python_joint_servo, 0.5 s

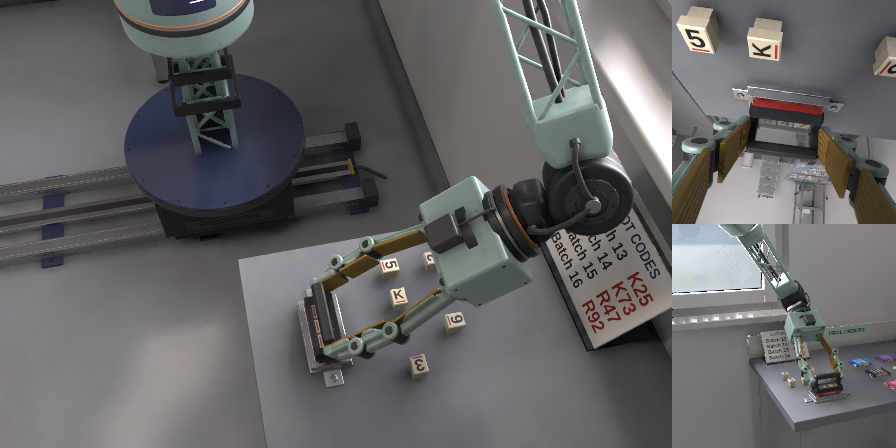R joints -26 67 73 -47 77 -36, 881 142 64, -1 -80 -60, 100 -1 0, 83. Torso joints 157. Camera 1249 53 836, -54 13 -83, 21 98 1
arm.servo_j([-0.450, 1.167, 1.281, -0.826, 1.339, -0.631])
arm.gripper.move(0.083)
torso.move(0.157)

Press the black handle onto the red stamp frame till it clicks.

arm.servo_j([-0.452, 1.157, 1.283, -0.824, 1.344, -0.637])
arm.gripper.move(0.098)
